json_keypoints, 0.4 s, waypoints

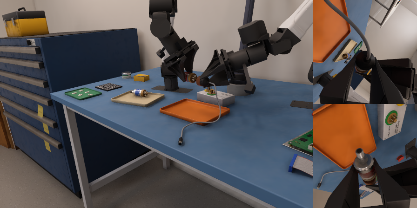R 270 -98 123, -20 50 -84, -88 28 38, 31. L 295 -17 118, 39 -86 -34, 46 -14 88, 31. Camera 975 303 308, -75 -57 -33, -58 81 -7
{"right": {"points": [294.5, -157.5, 224.5, 292.8, -105.3, 113.5, 247.9, -90.8, 132.8]}, "left": {"points": [248.6, 85.7, 159.4, 307.0, -20.6, 140.7, 283.4, -13.5, 96.2]}}

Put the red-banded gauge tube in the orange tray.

{"right": {"points": [294.6, -157.7, 224.5, 288.6, -104.1, 115.3, 252.5, -92.5, 130.7]}, "left": {"points": [245.7, 79.4, 159.9, 301.7, -26.3, 136.9, 282.9, -20.5, 101.1]}}
